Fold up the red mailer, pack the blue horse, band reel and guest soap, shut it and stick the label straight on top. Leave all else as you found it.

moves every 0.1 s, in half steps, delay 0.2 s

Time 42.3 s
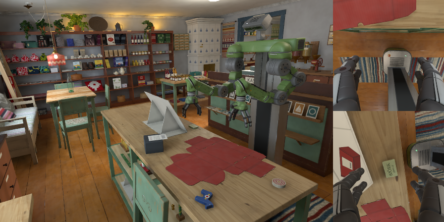C517 R544626638500600500593500537108t518438647i518562647m482561647r482438647e611589675 L619626584500600500454500589126t518574647i518426647m482426647r482574647e692590606

hold
R505500502
hold
B500505500
B499515501
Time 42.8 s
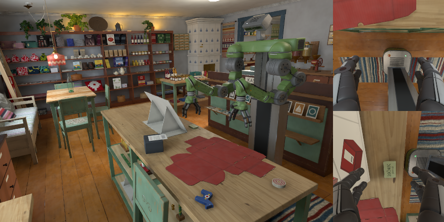C517 R544625638500600500588500548108t518438647i518562647m482561647r482438647e610589675 L619625584500600500454500589126t518574647i518426647m482426647r482574647e692590606

B498528501
B497539501
B497547502
B496554502
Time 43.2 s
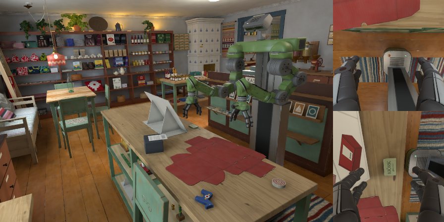C517 R547626632500600499588500548108t518438647i518562647m482561647r482438647e616589665 L623625579501600499454501589126t518574647i518426647m482426647r482574647e698590597

B496558502
B495561502
B495561503
B496559502
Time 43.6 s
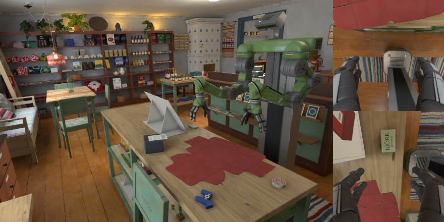C517 R559625613500600500587500549108t518438647i518562647m482561647r482438647e625589650 L635626560500600500453500588126t518574647i518426647m482426647r482574647e707590582

B496556502
B497550502
B497542502
B498532501
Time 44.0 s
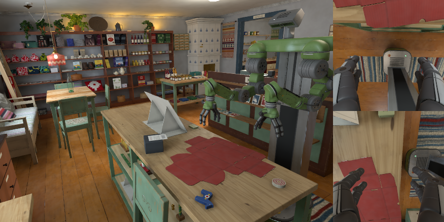C517 R572625590500600500587500549108t518438647i518562647m482561647r482438647e638589628 L649625538500600500453500588126t518574647i518426647m482426647r482574647e721590561

B498521501
B499509500
hold
hold
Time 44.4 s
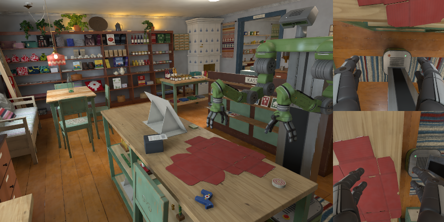C517 R581625577499600501587500550108t518438647i518562647m482561647r482438647e646589616 L657626524500600501452499588126t518574647i518426647m482426647r482574647e729590548

hold
hold
hold
hold
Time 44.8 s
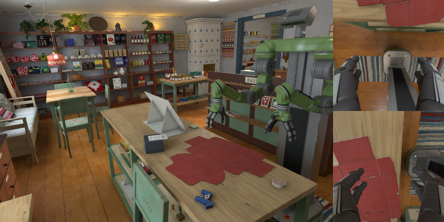C517 R580626578500600500587500549108t518438647i518562647m482561647r482438647e646589615 L657625526500600500452500588126t518574647i518426647m482426647r482574647e729590548

hold
hold
hold
Rm500501500 L504500503
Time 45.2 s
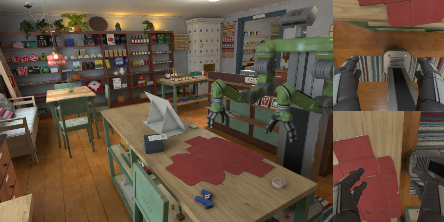C517 R580625577500600500587500549108t518438647i518562647m482561647r482438647e646589615 L657626525500600500452500588126t518574647i518426647m482426647r482574647e729590548

Rt500497500i500503500m500503500r500497500
R505498502t500493500i500507500m500507500r500493500
Rt500490500i500510500m500510500r500490500
Rt500492500i500509500m500509500r500491500
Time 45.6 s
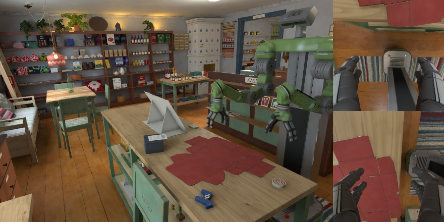C517 R580625577500600500587500549110t518437647i518563647m482562647r482438647e646589615 L657625525500600500452500588126t518574647i518426647m482426647r482574647e729590548

hold
Rt500498500i500502500m500502500
hold
hold
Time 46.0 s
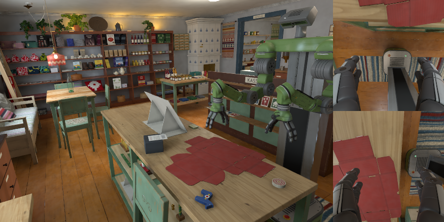C517 R580625577500600500587500549126t518426647i518574647m482574647r482426647e646589615 L657625525500600500452500588126t518574647i518426647m482426647r482574647e729590548

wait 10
L504504500498500501500
L505506493496500500500
L506506483492500498500
L507506475487500498500
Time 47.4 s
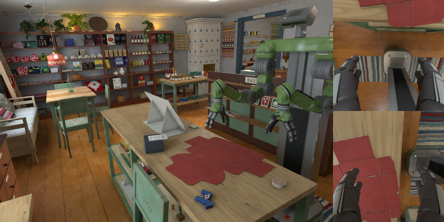C517 R580625577500600500587500549126t518426647i518574647m482574647r482426647e646589615 L657626524500600499452501588126t518574647i518426647m482426647r482574647e729590548

L506506467483502498500
L507508459480502497500e473504492
L507506450475502496500e472502491
L507504443470502496500e472504491
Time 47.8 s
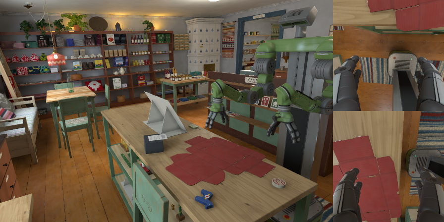C517 R580625577500600500587500549126t518426647i518574647m482574647r482426647e646589615 L658626518502599489453510588126t518574647i518426647m482426647r482574647e729591548

L505500435467502498500e472506491
L502494430464504497500e472506491
L499490425461506497500e469508490
L499482420457506497500e470508492
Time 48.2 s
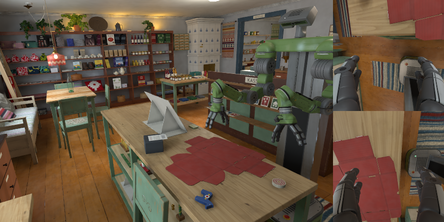C517 R580625577500600500587500549126t518426647i518574647m482574647r482426647e646589615 L658626504504595468455530584126t518574647i518426647m482426647r482574647e729591548

L495476418453508499500e472508491
L489468419451510498500e472508491
L483460420449512499500e472510491
L477452423447514500500e472512491
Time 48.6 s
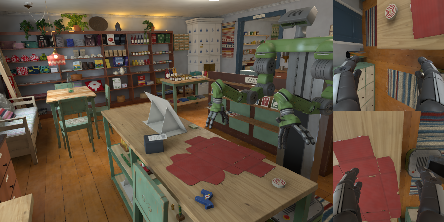C517 R580625577500600500587500549126t518426647i518574647m482574647r482426647e646589615 L656621486504581441460555573126t518574647i518426647m482426647r482574647e728592548

L472448431446516503500e475514491
Re476500486 L465444437446520503500e475516491
L456440447446524503500
L448440460446528503500e475514491
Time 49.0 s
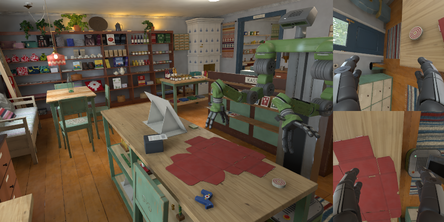C517 R580625577500600500587500549126t518426647i518574647m482574647r482426647e646589615 L650610469497553415466579551126t518574647i518426647m482426647r482574647e727593547

L438440475447532504500e476512490
L428444490451538502500
L421452506453544501500
L414460523456548499500e475512491
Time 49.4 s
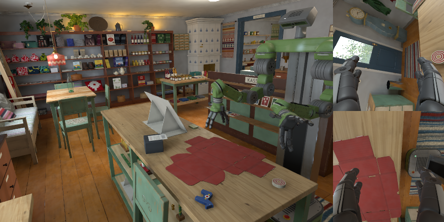C517 R580625577500600500587500549126t518426647i518574647m482574647r482426647e646589615 L634595460474515405474594522126t518574647i518426647m482426647r482574647e726597547

L408472540459552496500e474508490
L404486558464556493500e474510490
L408506573469560490500
L412522584472562486500
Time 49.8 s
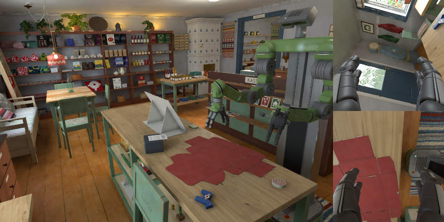C517 R580625577500600500587500549126t518426647i518574647m482574647r482426647e647589615 L616588466446492416480598504126t518574647i518426647m482426647r482574647e726598547

L418542594476562481500
L428562605482564476500
L443580610487564473500
L460596612490564466500
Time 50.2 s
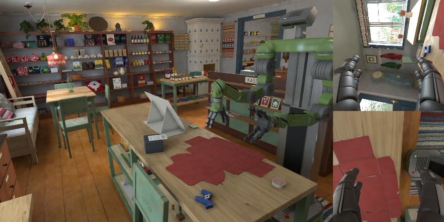C517 R580625577500600500587500549126t518426647i518574647m482574647r482426647e646589615 L596593485415487449490599492126t518574647i518426647m482426647r482574647e725601547

L475610610493562463500
L490612604494558460500
L497604593493556458500
L496586578492554457500
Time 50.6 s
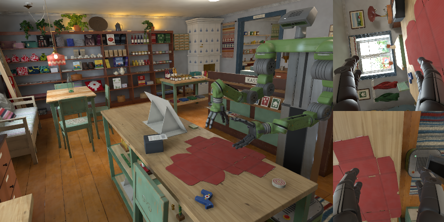C517 R580625577500600500587500549126t518426647i518574647m482574647r482426647e647589615 L587614509401508490509599485126t518574647i518426647m482426647r482574647e724599546

L494566559488550458500
L492546539484544459500
L496532521482540460500
L503530505481536458500
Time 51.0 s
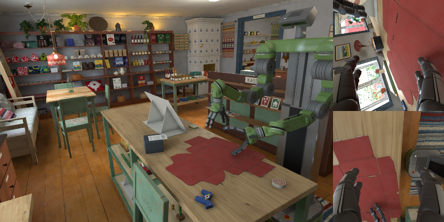C517 R580625577500600500587500549126t518426647i518574647m482574647r482426647e646589615 L585631524410537524529591471126t518572647i518426647m482426647r482574647e716595543

L512528493478530457500t502509497
L523524480478524457500t501515495
L531520469476522458500t501519494
L536514457476518458500t501522493r500503499
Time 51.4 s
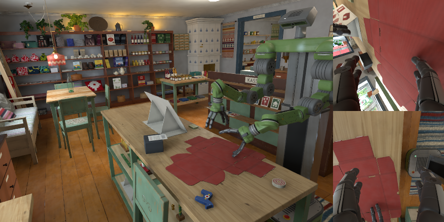C517 R580625578500600500587500549126t518426647i518574647m482574647r482426647e647589615 L586636524435567535546572447118t518560650i518426647m482426647r482572647e700586535

L537506452476516461500t501523492r500501500
L538498449477512463500t501520492
L537484447477510467500t500506497
L538474449476508470500t499493503
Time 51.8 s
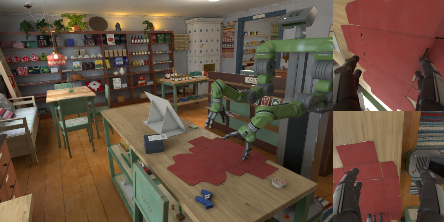C517 R580625577500600500587500549126t518426647i518574647m482574647r482426647e646589615 L593638515459586529555549433126t519580644i518426647m482426647r482574647e693580532

L537472452477506472500t499490504
L536474454479504475500t499492503
L533474456483502478500
L530476460484500479500
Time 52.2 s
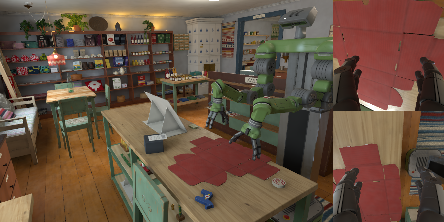C517 R580625577500600500587500549126t518426647i518574647m482574647r482426647e647589615 L600633503480597516559525424126t518577646i518426647m482426647r482574647e687572528

L527478466485500481500
L526480474487502485500
L523482480490502490500
L519488485493500492500
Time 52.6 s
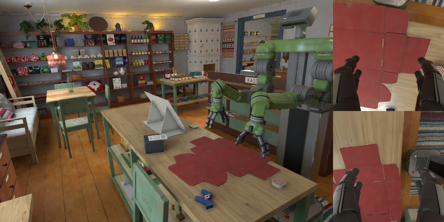C517 R580625577500600500587500549126t518426647i518574647m482574647r482426647e647589615 L607627493496600504561506421126t518574646i518426647m482426647r482574647e683566526

L513492490494500494500
hold
L506502503499500498500
hold
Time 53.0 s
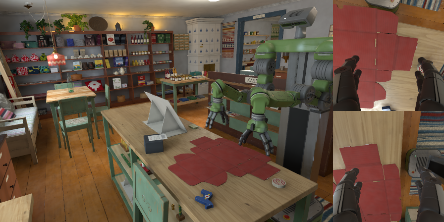C517 R580625577500600500587500549126t518426647i518574647m482574647r482426647e647589615 L609625490500600500561500421126t518574646i518426647m482426647r482574647e682565526

L506502503
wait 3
L507504505
hold
hold
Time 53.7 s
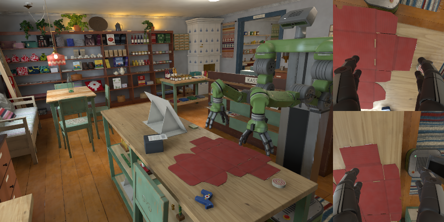C517 R580625577500600500587500549126t518426647i518574647m482574647r482426647e647589615 L609625490500600500561500421126t518574646i518426647m482426647r482574647e682565526

hold
R479520487500498500500t500505500i500495500m500495500r500505500 L512528493500502500500t500494500i500505500m500505500r500495500
R451540470500494500500t500511500i500489500m500489500r500510500e430500461 L517554486500504500500t500489500i500511500m500511500r500489500
R436548460500492500500t500505501i500497501m500497501r500503501 L517564481500506500500t500493502i500507502m500507502r500493502
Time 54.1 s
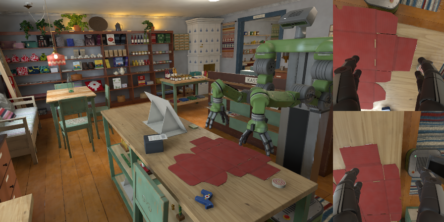C517 R580625577500600500587500550126t518426647i518574647m482574647r482426647e647589615 L609625490500600500561500421126t518574646i518426647m482426647r482574647e682566526

R437548462499492503500t500505501i500492502m500492502r500508502 L514560483501506502500t500483504i500526504m500526504r500474504
R446546469499494503500t500500499i500499499m500498499r500501499 L514554488t501500500i500502499m500502499r500499499
R456542474499496503500i500499499m500498499r500501499 L515546494498504501500t500502498i500499498m500499498
R469538481497496504500t500501499i500500498m500499499r500500498 L514538497t500505497i500492497m500492497r500508496
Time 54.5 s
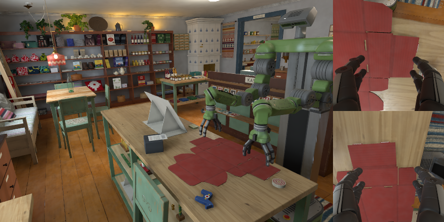C517 R566636569501600501584499554116t518434648i518566648m482565648r482435649e636590609 L611639486500600501558500418100t518559649i518443650m482443650r482557650e683572525

R480536488t500502500i500500499m500501500r500499499 L511536499t500496500i500507500m500507500r500494500
R491536496t500504501i500495501m500494501r500505501 L507530501t500478502i500533500m500533500r500468501
R499532498498500501500t500502500i500499500m500499500r500501500 L505524502t500500499i500498499m500498499r500502499
R505528502t500502500i500497500m500497500r500503500 L505520504
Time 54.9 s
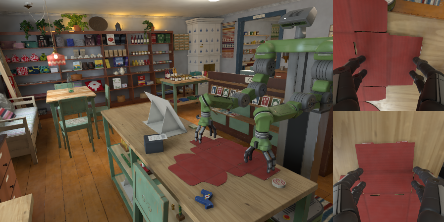C517 R559644565500600500583500556112t518436647i518564647m482564647r482436647e629590605 L613647485500600500557500418102t518561647i518443648m482443648r482558648e684576524

R505522502t500505501i500492501m500493501r500508501 L507522505t500512498i500479498m500478498r500519497
R505516502t500499500i500499500m500500499r500500499 L506522506i500480497m500484497r500510498
R505516502500500500500t500503500i500493501m500493501r500506501 Lt500501500i500479497m500495499r500503499
Rt500498499i500499500m500501500r500499499 Li500479497m500501500r500499500
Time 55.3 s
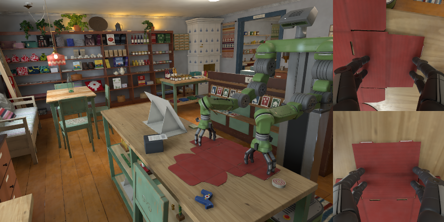C517 R558648564500600500583500556107t518440647i518563647m482562647r482439647e628592605 L613648484499600500557501418097t518562646i518449647m482439647r482562646e684577523

Rt500498499i500499500r500498500 Lr500498501
R507514505 L507516508502500499500i500500501m500503501
R515512514500502500500r500497500 L509516511502502499500t500497501i500508502m500504501r500496502
R523512524500504500500 L513514518502504499500t500496501i500509502e484514495
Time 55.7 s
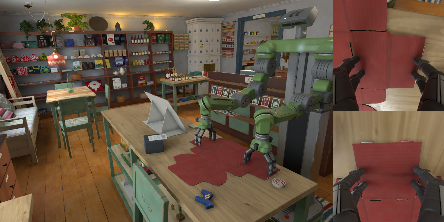C517 R558648564500600500583500556109t518438647i518563646m482563646r482440647e628591604 L612648484499600500556500417121t518564646i518428644m482435646r482565645e683578523

R529512534500504500500m500501500 L516514528502506499500t500493502i500510503m500509502r500490502e487522498
R534512540500506500500 L519514533502506499500t500485503i500518504m500519503r500479503e489522501
R536512544501506502500m500503500r500501500 L520516535501506497500t500478503i500529504m500530502r500468502
R536512544501506502500r500502500 L520518535501506497500t500478501i500530502m500529500r500469500
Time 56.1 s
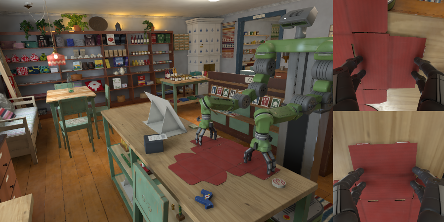C517 R561648568501600500584499554108t518437646i518562646m482561647r482436646e630593607 L613648487499600499554500416112t518564646i518436646m482439646r482563646e685580525

R534510540501506502500 L521520534503508496500t500489500i500520501m500514500r500485500e489522501
R531510540502506499500m500506499 L521522529501508497500t500501500i500508500m500495501r500504501
R530510536502504499500m500507499 L518522524t500508500i500497500m500485501r500514501
R525510532m500508499 L517522522499504498500t500510499i500491500m500484500r500517500
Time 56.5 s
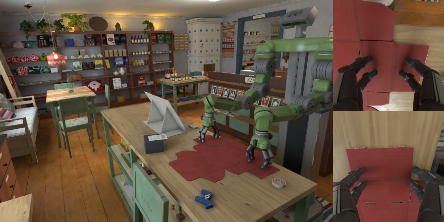C517 R567648576500600499587500549109t518437646i518562646m482558647r482437646e637598612 L615647493499600500550501413073t518545648i518456648m482466648r482534648e688582528

R519510521503500501500m500509499 L517522518t500506498i500491498m500488497r500515498
Rt500501501m500509499r500502501 Lt500504499i500484498m500486497r500520498
Rm500501500 Lt500508499i500477497m500486498r500524497
Rt500503501m500497500r500505502 Li500475498r500525497
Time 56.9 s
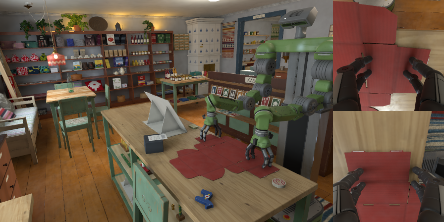C517 R571649580499600499588501548110t518436646i518562646m482564646r482435645e642600616 L616648496498600500548501412083t518554647i518455647m482450647r482546647e691584530

R505508504501500497500r500506501 L507518505501500497500i500477497m500494500r500521496
R507508508t500504500r500506501 L509516511t500503500i500480497r500507499
R510508513t500504501i500496501m500496501r500507502 L513516523i500480497r500495502
R513510523501498497500t500507501i500490502m500491502r500511502 L516516532499498498500i500479496r500491503
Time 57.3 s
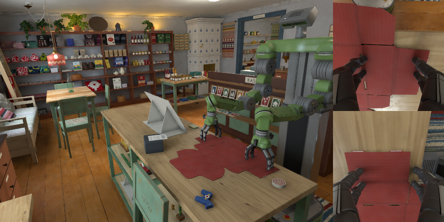C517 R571649580499600499588501548110t518436647i518562646m482563646r482436646e642600616 L617648495499600501548501412100t518561646i518444647m482438646r482571644e690584530

R516510528t500510501i500486502m500486502r500516502 L521516537t501503499i500478495r500492502
R516510528t500508501i500490502m500488502r500513502 L522518538499498498500i500478495
R515512523501500497500t500503501i500497501m500493501r500507502 L518518536i500478494
R513512518501500497500t500498500i500503500m500499500r500502501 L515516531t500499500i500477494r500498500
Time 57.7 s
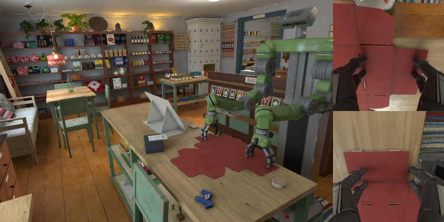C517 R572648585499600499587501549094t518444647i518553648m482557648r482442647e644601618 L619648499499600500549501413105t519563646i518442647m482438646r482564646e693585532

Rt500496499i500506499m500501499r500501500 L510516522499500498500i500477494r500497501
Ri500507499m500503499r500501500 Li500476494
Rt500497499i500506499m500504499r500499500 Li500476493
R507512501t500496500i500508499m500508499r500496500 Li500475493r500497501
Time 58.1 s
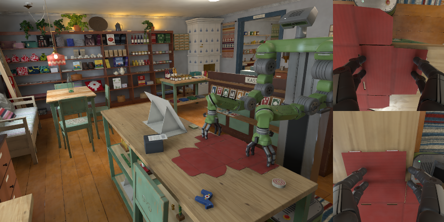C517 R573648588499600500586501550095t518443647i518553648m482554648r482442647e646602619 L621648502499600500549501413105t519563646i518441647m482438646r482564646e696585534

Rt500496500m500510499r500495500 Lr500497501
R507498501t500510500i500496499m500497499r500504500 L505504513t500500501i500474492
R507472501t500516500i500489500m500491499r500510500 L503482514i500473492r500497501
R514460492499502498500i500489500m500490500 L486470515499500503500i500474491
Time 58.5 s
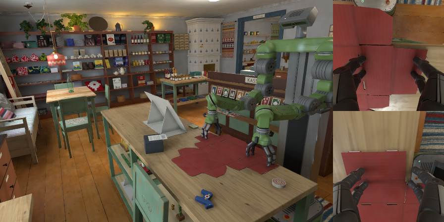C517 R573648588499600499586501550107t518438647i518561647m482556648r482441647e646602620 L621648502499600500549500413106t519562646i518441647m482438646r482563646e696585534

R532474487498502501500i500488500m500489499r500511500 L462476514497498506500i500499499r500501500
R555494476497502506500i500489495m500488492r500511495 L436492517496500509500i500517505
R576502464496500509500t500502500i500488492m500488489r500511491 L417496519492500511500i500520506
R590504456494500510500t500504496i500488486m500493491r500512486 L403496520492500514500
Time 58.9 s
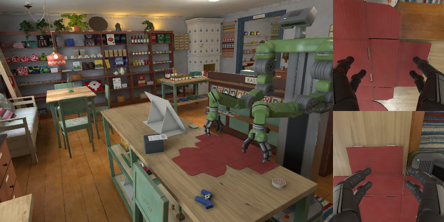C517 R577643586498600499587502550077t518454647i518547647m482546646r482453647e648600620 L615644505497600499550500413126t519563647i518420642m482438646r482561647e694583535

R595504453491500512500t500507492i500496493m500497493r500504493 L400498522492500514500
R596506455490500515500t500508490i500497494m500497495r500504494 L401498524493500516500
R597506457491500517500t500505493i500499497r500501497 L403498523493500516500
R590508461489500518500t500504495 L409498521492500514500i500501500
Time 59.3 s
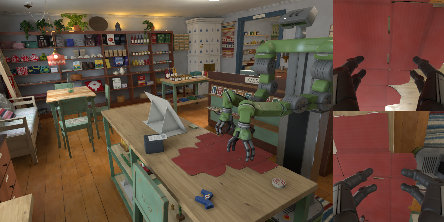C517 R597643575487599493586515549057t518462640i518535635m482534634r482465635e667606625 L590643509488599493549500413110t519563647i518437646m482438646r482562647e677580535

R576510468487500519500t500503496 L417498519493500513500
R554520481486500520500t500503498i500499499m500499499r500501499e511510508 L442502515495500512500e434488496
R531536494485500522500t500502501i500495498m500495498r500505498 L474508508
R515536503488498520500t500500499i500501500m500501500r500500501 L499522503
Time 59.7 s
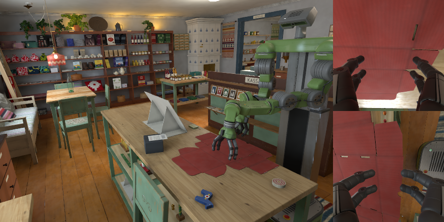C517 R612645568473595485583531547051t518466634i518533632m482532632r482467632e679609635 L572643513481597489550500413109t519562647i518438646m482438646r482562647e664577536

R509520504492498511500t500500498i500501501r500499501 L507532501
Rm500503501 L510532501
R503504501500500500500r500499500 L508520502
hold
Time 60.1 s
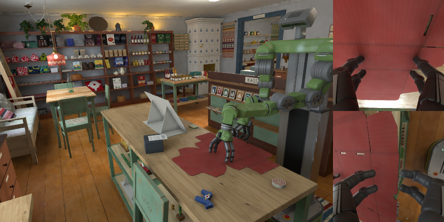C517 R614649568465591479579541545050t518467633i518533632m482533632r482468632e684612641 L571647513479597488549500413110t519563647i518438646m482438646r482562647e663579536

Lt499498500i500500501
hold
L510518501t499497500
hold
